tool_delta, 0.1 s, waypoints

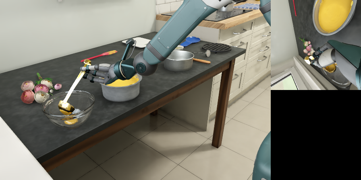R -187 305 766, -98 -18 12, -10 86 51, 0, tips 13 39 124, 23 51 125, 6 53 125. Camera 1247, -2 45 89, 100 3 0

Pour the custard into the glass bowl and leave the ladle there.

R498517490496510515500t503518493i498493497m500490494
